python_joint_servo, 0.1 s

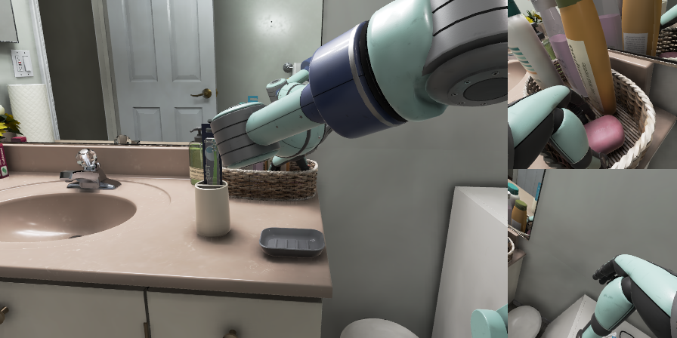R joints 106 16 -73 99 -109 103 -103, 523 13 384, 0 0 -100, 100 0 0, 96, tips 15 -12 123, 21 106 124, 4 106 125, -13 107 122. L joints 57 46 -61 81 31 -80 107, 669 385 33, 25 -17 -95, -38 -92 6, 58, tips 15 -10 125, 21 -84 125, 4 -83 125, -12 -83 121. Torso joints 383. Camera -278 377 345, 95 12 -28, 12 -99 -1
right.servo_j([1.856, 0.282, -1.271, 1.727, -1.905, 1.806, -1.789])
right.gripper.move(0.096)
right.move_thumb(0.015, -0.012, 0.123)
right.move_index(0.021, 0.106, 0.124)
right.move_middle(0.004, 0.106, 0.125)
right.move_ring(-0.013, 0.107, 0.122)
left.servo_j([0.992, 0.798, -1.072, 1.412, 0.541, -1.393, 1.865])
left.gripper.move(0.058)
left.move_thumb(0.015, -0.010, 0.125)
left.move_index(0.021, -0.084, 0.125)
left.move_middle(0.004, -0.083, 0.125)
left.move_ring(-0.012, -0.083, 0.121)
torso.move(0.383)

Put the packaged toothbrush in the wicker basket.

left.servo_j([0.997, 0.802, -1.068, 1.422, 0.546, -1.404, 1.862])
left.gripper.move(0.059)
left.move_thumb(0.015, -0.010, 0.124)
left.move_ring(-0.012, -0.084, 0.121)
